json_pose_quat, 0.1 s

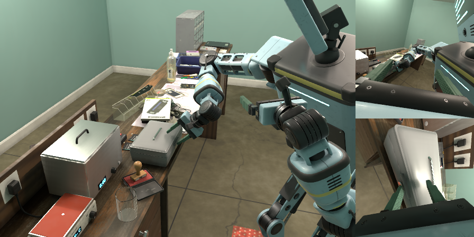R 417 -432 82, 53 -49 -69, 49 -49 73, 58. L 400 50 455, -32 -94 -9, -95 32 5, 110. Camera 995 633 816, -43 -77 -47, -88 48 0
{"right": {"position": [0.417, -0.432, 0.082], "rotation": [0.360, 0.847, 0.357, 0.163], "gripper": 0.058}, "left": {"position": [0.400, 0.050, 0.455], "rotation": [0.559, 0.446, -0.590, 0.377], "gripper": 0.110}}

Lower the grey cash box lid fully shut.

{"right": {"position": [0.406, -0.422, 0.081], "rotation": [0.357, 0.850, 0.354, 0.159], "gripper": 0.072}}
